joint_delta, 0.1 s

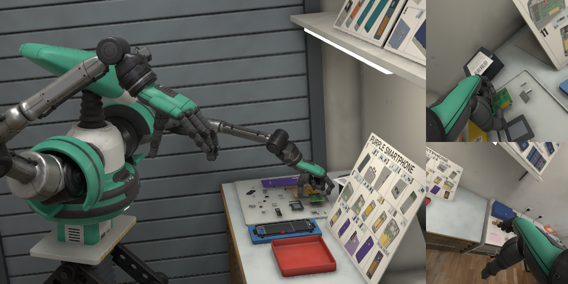R joints 20 118 20 94 -65 83 -167, 415 -413 1301, 0 0 -100, 100 0 0, 96, tips 15 -12 123, 21 106 124, 4 106 125, -13 107 122, -28 104 102. L joints 62 78 -67 95 56 -50 45, 546 454 876, 1 0 -100, -96 -29 -1, 22, tips 17 -21 107, 17 -72 108, 6 -45 64, -10 -42 58, -22 -41 52. Torso joints 256. Base. Camera 797 -1554 1650, -26 93 -27, 96 25 -9

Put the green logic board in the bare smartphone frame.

R501499500500500500500500 L512502511537494460523485t500497499i500505498m500500500r500500500l501501500
